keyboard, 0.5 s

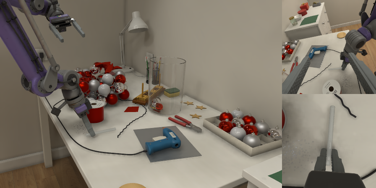R -177 477 898, 31 93 18, 49 0 -87, 10. L -274 133 1058, 57 44 -69, -81 18 -56, 80. Camera 496, 1 33 94, 100 -3 0

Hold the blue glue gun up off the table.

R> d37 r45 s36 k1 q9 l2 x10 L> d67 f50 s25 i8 e2 j3 x27
